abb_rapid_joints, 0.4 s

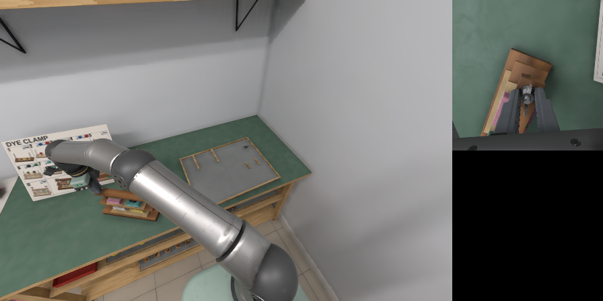R joints -35 65 14 45 -13 71 -40, 586 455 913, 0 0 -100, 100 -8 0, 17. Torso joints 537. Base. Camera 7 118 1550, 64 -28 -72, -39 -92 0
MoveAbsJ [-34.6,64.5,13.9,45.3,-13.2,71.4,-40.4], vmax, fine, tool0;
g_MoveTo 16.6;
Set_torso [536.6];
Set_base [0.0,0.0,0.0];

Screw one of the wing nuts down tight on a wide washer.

MoveAbsJ [-35.3,64.3,12.1,45.4,-11.5,71.2,-31.1], vmax, fine, tool0;
g_MoveTo 0.0;
